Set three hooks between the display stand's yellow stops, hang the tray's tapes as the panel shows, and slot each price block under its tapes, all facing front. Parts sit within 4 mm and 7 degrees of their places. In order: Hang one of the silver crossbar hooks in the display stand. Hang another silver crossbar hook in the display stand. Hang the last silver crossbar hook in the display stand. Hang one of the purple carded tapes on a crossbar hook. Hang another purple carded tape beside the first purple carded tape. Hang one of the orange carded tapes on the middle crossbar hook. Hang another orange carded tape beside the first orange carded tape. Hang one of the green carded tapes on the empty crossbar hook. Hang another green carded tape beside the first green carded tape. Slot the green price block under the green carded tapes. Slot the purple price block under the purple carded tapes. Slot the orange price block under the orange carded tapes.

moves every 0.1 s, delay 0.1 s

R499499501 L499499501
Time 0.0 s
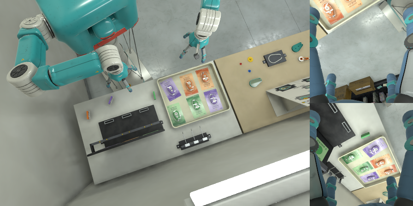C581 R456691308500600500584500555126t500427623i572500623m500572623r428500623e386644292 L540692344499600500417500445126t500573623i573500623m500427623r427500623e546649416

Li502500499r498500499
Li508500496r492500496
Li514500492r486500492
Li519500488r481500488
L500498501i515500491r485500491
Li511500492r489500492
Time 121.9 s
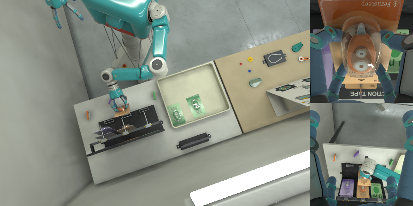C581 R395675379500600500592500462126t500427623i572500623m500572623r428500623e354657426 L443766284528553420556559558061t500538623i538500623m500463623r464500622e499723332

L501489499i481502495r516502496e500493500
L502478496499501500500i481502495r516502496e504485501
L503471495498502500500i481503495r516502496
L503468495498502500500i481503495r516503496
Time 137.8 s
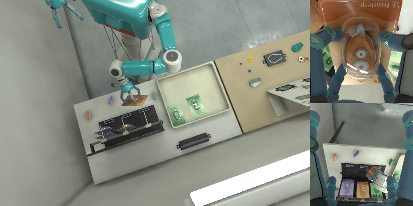C581 R395675379500600500592500462126t500427623i572500623m500572623r428500623e355658426 L464756297532575442457566561061t500537623i538500623m500463623r463500622e517709336

L537509512499476517500i483502496m501516496r516502496
L538509512499476516500i483502496m501516496r515502496
L539509513500476516500i483502496m501516496r515502496
L541509513500476515500t500490498i483502496m501516496r515502496
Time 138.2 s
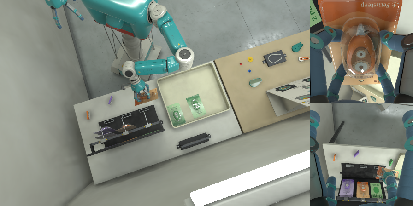C581 R395675379500600500592500462126t500427623i572500623m500572623r428500623e355658426 L480761302532582453423552538061t500537622i538500623m500463623r463500622e532712340

L542509513500476515500i483502496m501516496r515502496
L543510514500476515500i483502496m501516496r515502496
L543510515500476515500i484502496m501516496r515502496
L544509515501475515500i484502496m501516496r515502496
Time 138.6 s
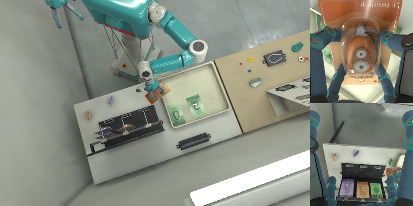C581 R395675379500600500592500462126t500427623i572500623m500572623r428500623e355658426 L499766309527589464405531505061t500537623i538500623m500463623r463500622e550712351

L545509515502475514500i484502496m501516496r515502496
L545509514502476514500i484502496m501516496r515502496
L542509514502477513500i484502496m501516496r515502496
L528506510502484509500i484502496m501516496r515502496
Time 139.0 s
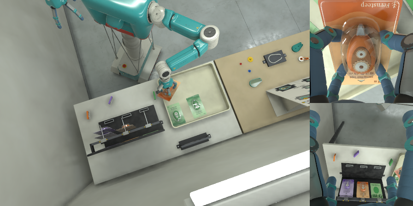C581 R395675379500600500592500462126t500427623i572500623m500572623r428500623e355658426 L518771315519595475406511469061t500537623i538500623m500463623r463500622e565708368

L514502505501493504500i484502496m501516496r515502496
L508501502501496502500i484502496m501516496r515502496
L508501502501496502500i484502496m501516496r515502496
L509501503501496502500i484502496m501516496r515502496
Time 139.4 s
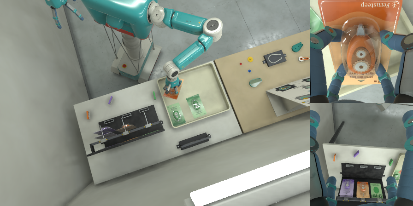C581 R395675379500600500592500462126t500427623i572500623m500572623r428500623e355658426 L525773317515597479410505457061t500537623i538500623m500463623r463500622e569705377

L508501503501496502500i484503496m501516496r515502496
L507500503501497502500i484503496m501516496r515503496
L508500503500496502500i484503496m501516496r515503496e498489508
L509500503500495502500i484503496m501516496r515503496e496483508
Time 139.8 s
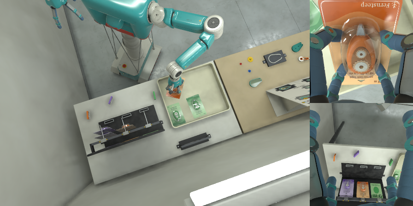C581 R395675379500600500592500462126t500427623i572500623m500572623r428500623e355658426 L528774319513597481412503452061t500537623i538500623m500463623r463500622e570704379

L508502504501495502500i484503496m501516496r515503496e492477507
L507503504501495503500i484503496m501516496r515503496e488471507
L512505506502491505500i484503496m501516496r515503496e484465508
L521507509504486507500i484503496m501516496r515503496e483465510
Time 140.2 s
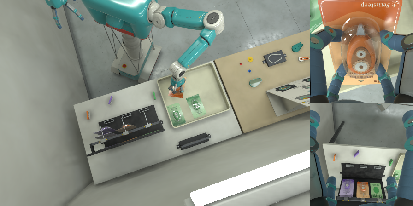C581 R395675379500600500592500462126t500427623i572500623m500572623r428500623e354657426 L532775320511598482416500446061t500537623i538500623m500463623r463500622e569699382

L529508510505483507500i484503496m501516496r515503496
L535510511505480508500i484503496m501516496r515503496
L536512511505480507500i484503496m501516496r515503496
L534511510505481505500i484503496m501516496r515503496
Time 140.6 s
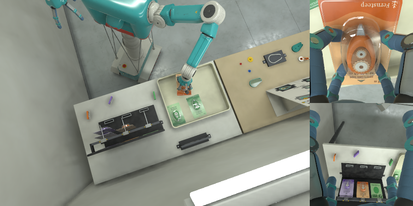C581 R395675379500600500592500462126t500427623i572500623m500572623r428500623e355658426 L545779324504600492435496424061t500537623i538500623m500463623r463500622e564688387

L528510507504484503500i484503496m501516496r515503496
L521508505503488502500i484503496m501516496r515503496
L511504503502494501500i484503496m501516496r515503496
Li484503496m501515496r515503496
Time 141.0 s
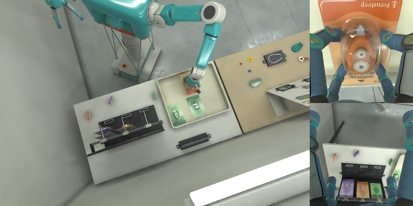C581 R395675379500600500592500462126t500427623i572500623m500572623r428500623e355658426 L555784327500600497453498412061t500537623i538500623m500463623r463500622e564688388

L501499501i484503496m501515496r515503496
L500499501i483503496m501515496r515503496
L500500501i483503496m501516496r515503496
L500507501t500489497i483503496m501515496r515503496
L500516501i483503496m501515496r515503496
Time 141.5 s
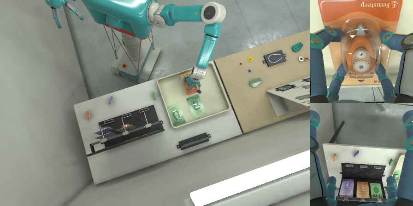C581 R395675379500600500592500462126t500427623i572500623m500572623r428500623e355658426 L556784328500600498453498412061t500537623i538500623m500463623r463500622e564688388

L500520501500500501500i483503496m501515497r515503496
L500519500i483503496m501516497r515503496
L500514501i483503495m501516496r515503496
L500509501i483503496m501516496r515503496
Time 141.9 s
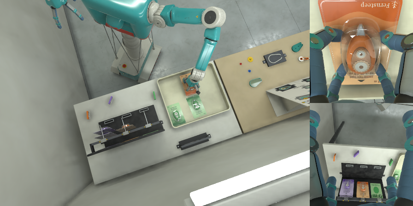C581 R395675379500600500592500462126t500427623i572500623m500572623r428500623e355658426 L556792328499600498453498412061t500537622i538500623m500462623r463500622e567693385

Li483503496m501516496r515503496
Li483503496m501516496r515503496
Li483503496m501515496r515503496
Li483503496m501515496r515503496
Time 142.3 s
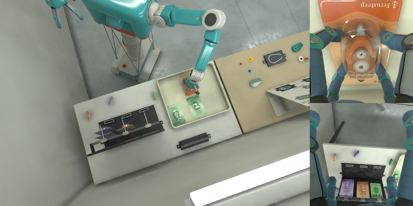C581 R395675379500600500592500462126t500427623i572500623m500572623r428500623e355658426 L556795328499600498453498412061t500537622i538500623m500462623r463500622e567695384

L500499500t500492498i487503497m501512497r511502497
Lt500497499i496501499m500504499r504501499
Lt500501500i501500500m500499500r499500500
Lt500502500i502500500m500498500r498500500
Lt500503500i503500500m500497500r497500500
Lt500504500i504500500m500496500r496500500
Lt500512500i512500500m500488500r488500500
Li510500500
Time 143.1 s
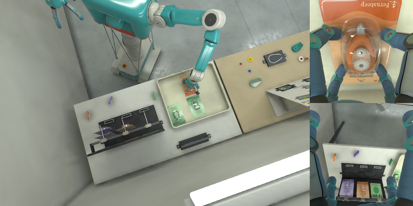C581 R395675379500600500592500462126t500427623i572500623m500572623r428500623e355658426 L556795328499600498453498412070t500542623i543500623m500458623r459500623e567695384

Lm500492500
Lt500503500r496500500
hold
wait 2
L500497501
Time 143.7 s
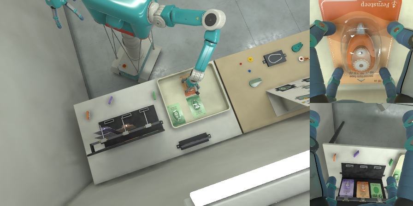C581 R395675379500600500592500462126t500427623i572500623m500572623r428500623e355658426 L556795328499600498453498412089t500552623i551500623m500449623r449500623e567695384

L500494501
L500489500
L500483500
L500476501
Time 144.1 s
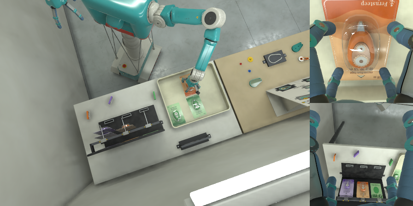C581 R395675379500600500592500462126t500427623i572500623m500572623r428500623e355658426 L556792328499600498453498412090t500552623i551500623m500449623r449500623e567693385

L500472501500501500500
L498477500501504500500
L496485498501508499500
L492490496501514498500
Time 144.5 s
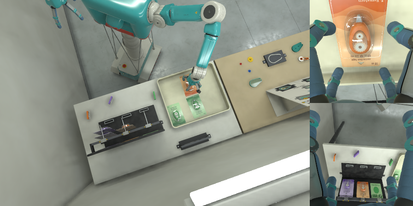C581 R395675379500600500592500462126t500427623i572500623m500572623r428500623e355658426 L555782328500600499449498414090t500552623i551500623m500449623r449500623e564688388

L487492494501519497500
L481493493500523497500
L475492491499526496500
L466490489500528494500
